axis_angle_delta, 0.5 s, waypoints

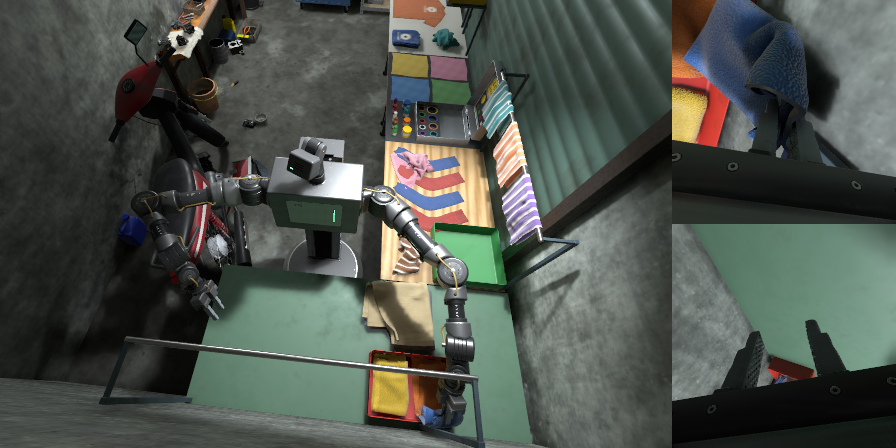R 516 -342 1008, 45 42 -78, -87 0 -50, 45. L 790 529 1011, 69 0 -72, 71 18 68, 13. Base. Camera 769 122 2278, -48 -3 -88, -9 100 2

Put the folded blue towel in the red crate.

right position: 0.0 0.0 0.0
left position: -9.0 0.2 -3.3; rotation: -0.12 0.76 -0.64 15.5; gripper: 0.7
base: 0.0 0.0 0.0
